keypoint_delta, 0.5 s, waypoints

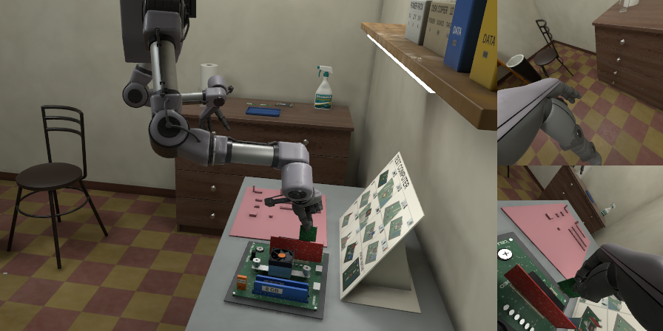R 187 605 1055, 30 95 4, 9 -7 99, 0, tips 15 42 124, 21 53 125, 5 52 125, -12 43 55, -28 40 51. L -108 574 1808, 38 92 7, 76 -27 -58, 96, tips 15 12 123, 26 -105 124, 5 -106 125, -16 -106 122, -40 -102 103. Base. Camera 713, 2 38 93, 100 -4 0

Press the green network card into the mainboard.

R501524503t506534480i498479489m500483489r500499501l500499501 L500500500 B500500500
